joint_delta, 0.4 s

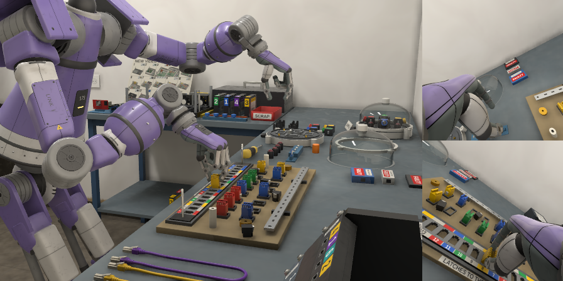R joints 44 17 -54 120 -6 -96 56, 433 -14 51, 10 0 -100, 99 -2 10, 5, tips 15 34 124, 16 63 125, 7 45 63, -10 43 56. L joints 72 64 -39 113 50 -87 51, 517 319 217, 0 0 -100, -97 -25 0, 19, tips 15 -23 124, 15 -71 126, 6 -44 74, -10 -41 66. Torso joints 471. Base. Camera 797 -1075 384, -32 92 -21, 94 33 0

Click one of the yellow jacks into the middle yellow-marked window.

R489503495478492528507495t504532485i505469485m500500500r500500500 L502497499496499500498501t500500500i500500499m500500500r500500500 B500500500
